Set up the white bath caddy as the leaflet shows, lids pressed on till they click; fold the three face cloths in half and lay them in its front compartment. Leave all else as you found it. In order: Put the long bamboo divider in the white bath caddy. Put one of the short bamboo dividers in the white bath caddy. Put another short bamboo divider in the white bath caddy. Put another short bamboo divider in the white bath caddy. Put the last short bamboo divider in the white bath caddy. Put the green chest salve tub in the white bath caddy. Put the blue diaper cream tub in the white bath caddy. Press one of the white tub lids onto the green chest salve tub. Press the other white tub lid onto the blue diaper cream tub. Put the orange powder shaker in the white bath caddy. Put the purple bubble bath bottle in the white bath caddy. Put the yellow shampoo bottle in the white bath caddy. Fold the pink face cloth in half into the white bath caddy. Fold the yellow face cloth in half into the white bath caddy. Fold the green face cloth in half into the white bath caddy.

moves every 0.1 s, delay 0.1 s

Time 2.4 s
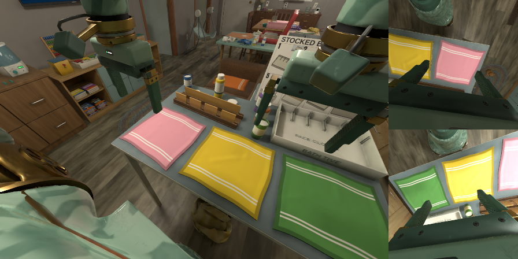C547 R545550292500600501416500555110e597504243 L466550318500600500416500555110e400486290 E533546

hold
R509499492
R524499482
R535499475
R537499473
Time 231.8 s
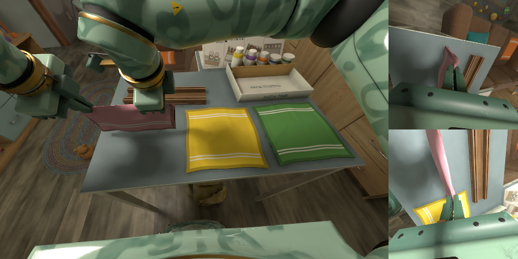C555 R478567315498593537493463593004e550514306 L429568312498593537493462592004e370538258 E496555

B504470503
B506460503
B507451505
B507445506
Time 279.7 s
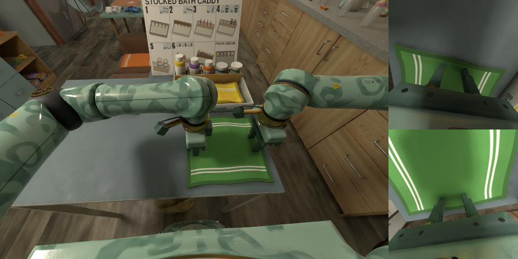C555 R549603305500600501493499600041e617537285 L500603302500600500493500600041e427555298 E496555

R500502500499500500495 L500502500500500500495
hold
hold
hold
R500502499500500500495 L500503500500500500494
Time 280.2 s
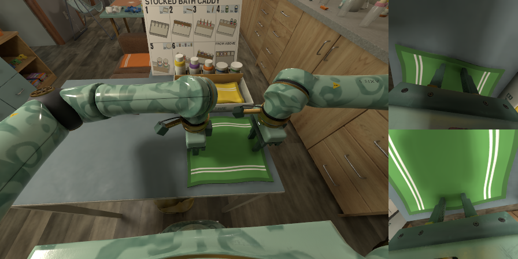C555 R549603305500600500493500600037e617537285 L500603302500600500493500600037e427555298 E496555

hold
L500502500
hold
R500502499499500500494 L500502500500500500495
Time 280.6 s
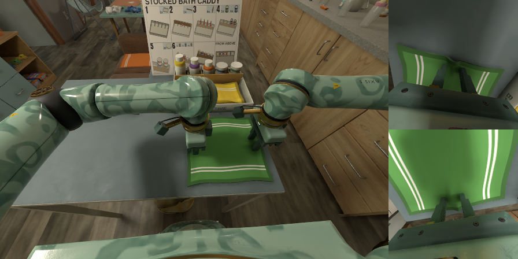C555 R549603305500600500493500600032e617537285 L500603302500600500493500600032e427555298 E496555

hold
hold
hold
R500503499500500500495 L500502500500500500495
hold
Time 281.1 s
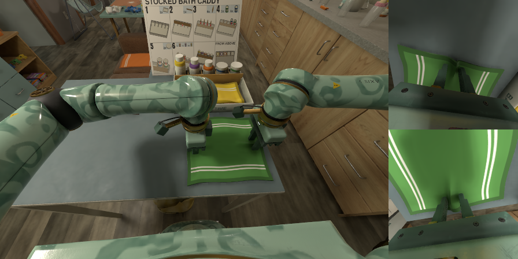C555 R549603305500600500493500600023e617537285 L500603302500600500493500600024e427555298 E496555

R500502499
hold
R500502499499500500495 L500503500500500500494
hold
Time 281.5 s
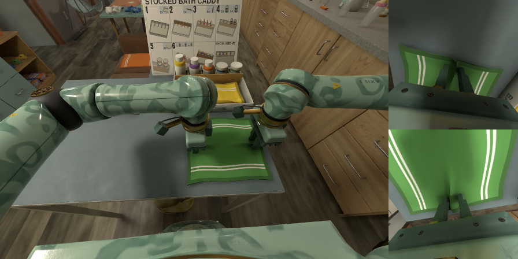C555 R549603305500600500493500600019e617537285 L500603302500600500493500600019e427555298 E496555

L499502500
hold
R500503500500500500494 L500502500501500500495
hold
R500502499
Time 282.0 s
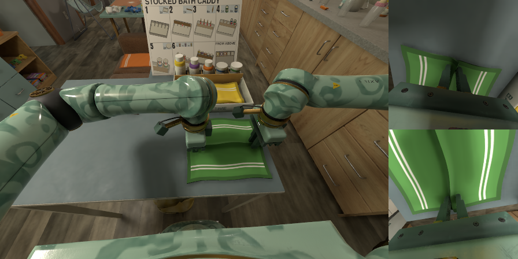C555 R549603305500600500493500600014e617537285 L500603302501600500493500600015e427555298 E496555

L500503500
R500502499500500500494 L499503500500500501494
L499502500
hold
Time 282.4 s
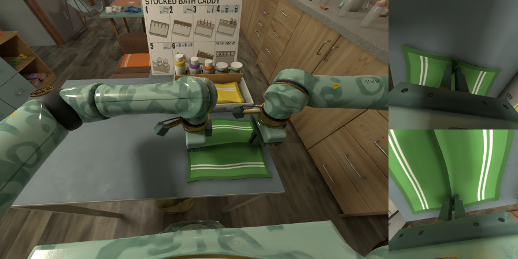C555 R549603305500600501493499600009e617537285 L500603302500600501493499600009e427554298 E496555

hold
R501502500499500500495 L500503500500500500495
R501503500499500500495 L500502500499500500495
L500502499
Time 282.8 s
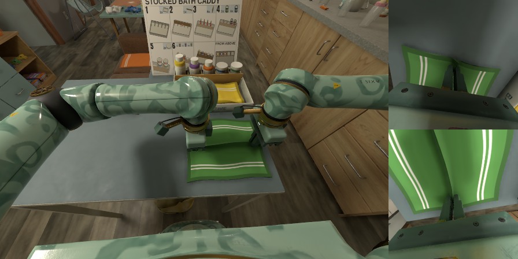C555 R549603305500600500493500600005e617537285 L500603302500600500493500600005e428554299 E496555

R501502499 L500503499500500500500
hold
hold
L500502499
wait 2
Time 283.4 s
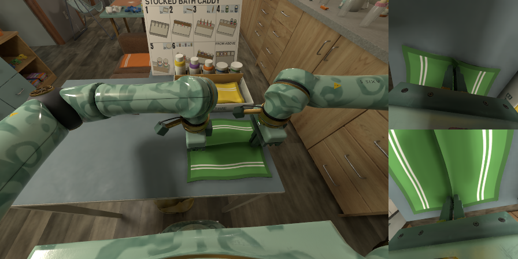C555 R549603305500600500493500600005e617537285 L500603302500600500493500600005e427554298 E496555

hold
R500501500 L500501499
R500499500 L500499499
R501498499 L500497499
R501496499 L500495499
R501493500 L500493499
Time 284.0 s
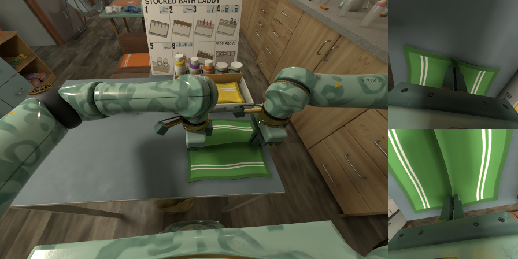C555 R549601305500600500493500600005e617536285 L500602301500600500493500600005e427553299 E496555

R500491500 L499491500
R500488500 L499489500
R500486499 L500487500
R500485499 L500486499
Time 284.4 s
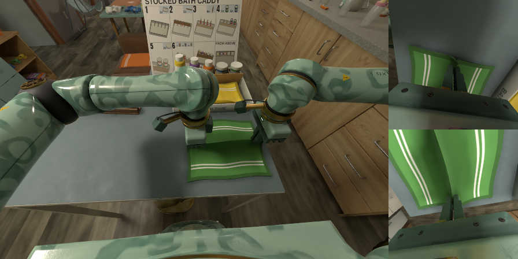C555 R549597305500600500493500600005e618534285 L500597301500600500493500600005e427549299 E496555

R500485500 L500484499
R500485500 L499484500
R500485500 L500485500
R500491499 L500491499
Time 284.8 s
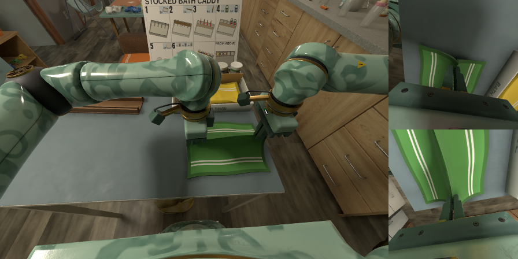C555 R549590305500600500493500600005e618531284 L500591301500600500493500600005e427543300 E496555

L500497499
R500499500
hold
hold
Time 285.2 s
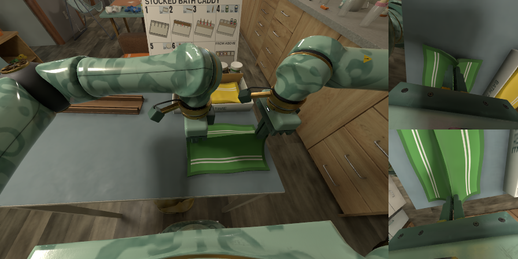C555 R549589305500600500493500600005e618531284 L500590301500600500493500600005e427542300 E496555

hold
R500496499501500500500 L500496499501500500500
R500492499 L499491499e501496501
R500487499502500500500 L499486499502500500500
R500484500503500500500 L499484500503500501500
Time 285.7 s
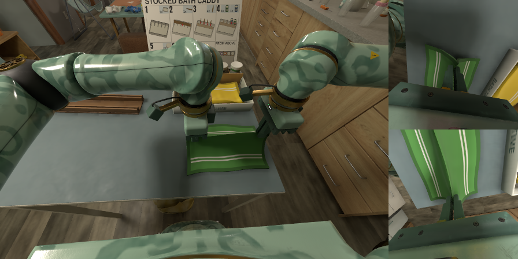C555 R549585304500600502493498600005e618529283 L500586301500600502493498600005e427540300 E496555

R500482500503500500500 L500482500503500501500
R501482499503500500500 L500482499503500501500
R501482500504500500500 L500482500503500500500
R500482501505500500500 L500482501505500500500
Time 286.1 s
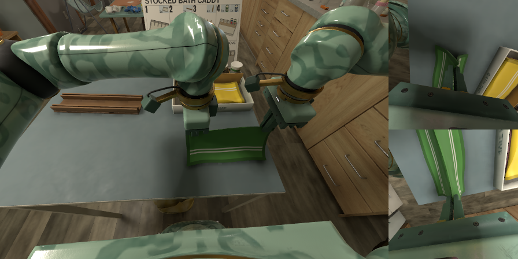C555 R549578305499600507493493599005e619525282 L500578301500600507493493600004e428532300 E496555

R500483501505500500500 L499482501506500501500
R500482501505500500500 L499482501505500501500
R499483503506500500500 L499483503505500501500e501486498
R499484506506500500500 L499484506506500501500e501488498
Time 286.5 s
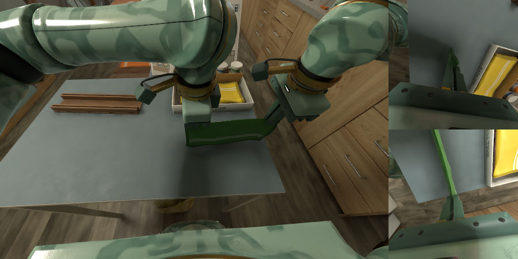C555 R549570306499599515493485599005e619522281 L499570302499599515493485599004e428525299 E496555

R499487507505500500500 L498487506506500500500e500490498
R499490505504500500500 L498490505504500500500e499495499
R499495503 Le500496499
L500498501
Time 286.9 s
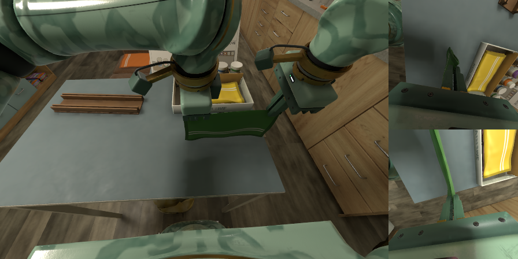C555 R549566308499598521493479598005e619520281 L499566305498598520493480598004e428522299 E496555

L500499500501500500500
hold
hold
R500499499
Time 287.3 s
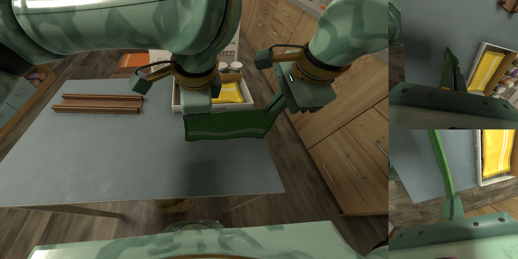C555 R548566308499598521493479598005e619520281 L499566305499598521493479598004e428522299 E496555

hold
hold
hold
hold
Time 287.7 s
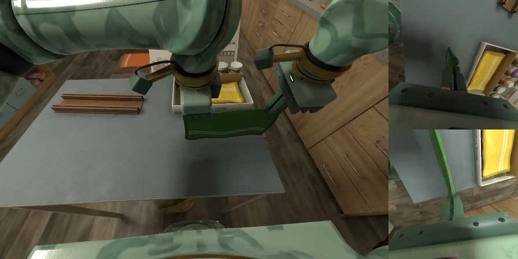C555 R548566308499598521493479598005e618520281 L499566305499598521493479598004e428522299 E496555

hold
hold
hold
hold
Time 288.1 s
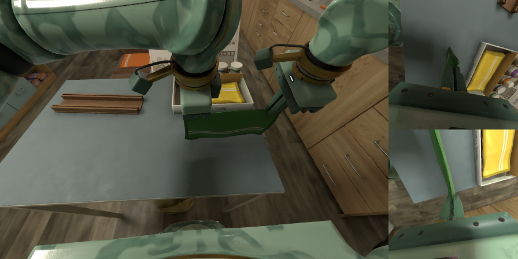C555 R548566308499598521493479598005e618520281 L499566305499598521493479598004e428522299 E496555

hold
hold
hold
hold
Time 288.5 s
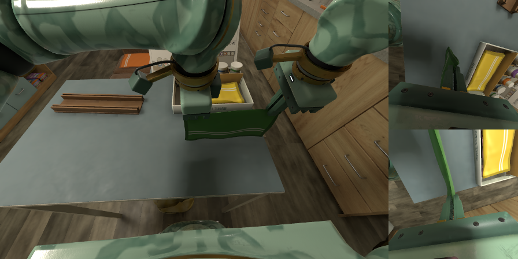C555 R548566308499598521493479598005e618520281 L499566305499598521493479598004e428522299 E496555

hold
hold
hold
hold
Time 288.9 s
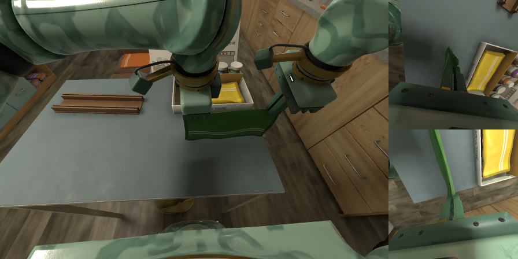C555 R548566308499598521493479598005e618520281 L499566305499598521493479598004e428522299 E496555

hold
hold
hold
hold
